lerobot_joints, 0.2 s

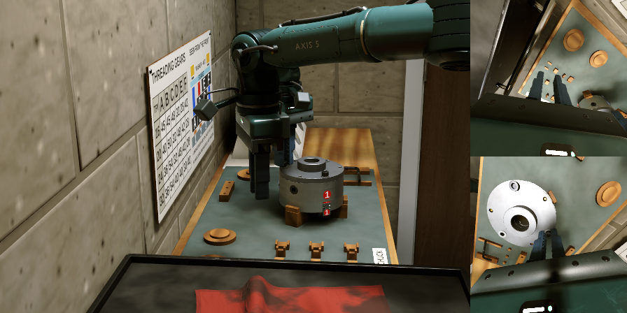R joints 90 9 -90 71 90 -89 -70, 515 2 128, 0 0 -100, 74 67 0, 12. L joints 112 44 -118 84 107 -80 55, 527 280 168, 0 0 -100, 36 -93 0, 21. Torso joints 427. Base. Camera 406 1196 505, 16 -94 -30, -99 -16 -3
{"right_j1.pos": 89.5, "right_j2.pos": 8.5, "right_j3.pos": -90.4, "right_j4.pos": 71.1, "right_j5.pos": 89.7, "right_j6.pos": -89.5, "right_j7.pos": -69.7, "right_grip.pos": 11, "left_j1.pos": 112.2, "left_j2.pos": 43.8, "left_j3.pos": -118.1, "left_j4.pos": 83.7, "left_j5.pos": 107.2, "left_j6.pos": -80.2, "left_j7.pos": 55.3, "left_grip.pos": 19, "t1.pos": 427.2, "forward.pos": 0.0, "left.pos": 0.0, "turn_left.pos": 0.0}

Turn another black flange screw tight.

{"right_j1.pos": 89.4, "right_j2.pos": 8.6, "right_j3.pos": -90.3, "right_j4.pos": 71.3, "right_j5.pos": 89.2, "right_j6.pos": -89.8, "right_j7.pos": -39.1, "right_grip.pos": 0, "left_j1.pos": 112.2, "left_j2.pos": 43.8, "left_j3.pos": -118.1, "left_j4.pos": 83.8, "left_j5.pos": 107.2, "left_j6.pos": -80.1, "left_j7.pos": 55.4, "left_grip.pos": 19, "t1.pos": 427.9, "forward.pos": -0.1, "left.pos": 0.1, "turn_left.pos": 0.0}
